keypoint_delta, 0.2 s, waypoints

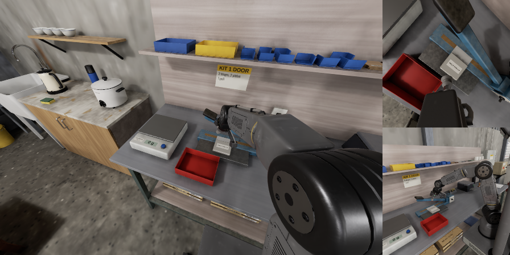R 136 452 488, -5 87 50, 84 -23 49, 40. Base. Camera 644, 0 66 75, 100 0 0

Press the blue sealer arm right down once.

R500500500500501500500501500 B500500500
